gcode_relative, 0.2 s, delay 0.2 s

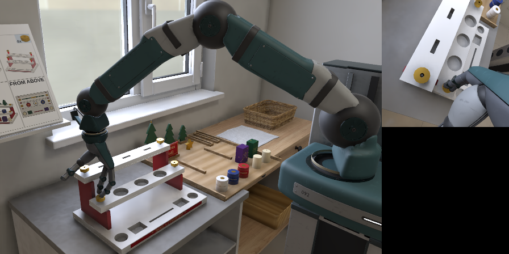R 363 -543 966, 57 -18 -80, -76 24 -60, 96, tips 15 -12 123, 24 101 126, 7 106 126. Base. Camera 763 197 1439, -70 -63 -35, -68 73 3

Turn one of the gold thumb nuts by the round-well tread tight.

G91 G1 X0.5 Y16.1 Z1.5 A0.0 B0.2 C21.6 S96.0
M100 (middle) 0.7 -6.9 1.1
